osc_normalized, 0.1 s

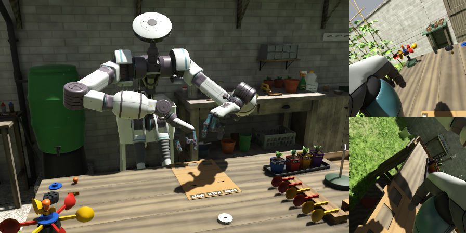R 599 80 920, 40 0 -91, 2 100 1, 37, tips 22 19 153, 21 98 155, 8 54 93. L 815 131 1063, 7 -30 -95, -46 84 -30, 68, tips 22 2 153, 22 -118 155, 8 -55 93. Base. Camera 1944 -346 1502, -93 25 -28, 26 97 -1

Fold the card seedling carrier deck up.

[0.003, 0.001, -0.021, 0.000, 0.000, 0.000, 0.37, 0.000, 0.000, 0.000, 0.000, 0.000, 0.000, 0.000, 0.000, 0.000, 0.024, -0.018, -0.067, 0.060, -0.009, -0.094, -0.14, 0.000, 0.000, 0.000, 0.000, 0.000, 0.000, 0.000, 0.000, 0.000, 0.000, 0.000, 0.000]
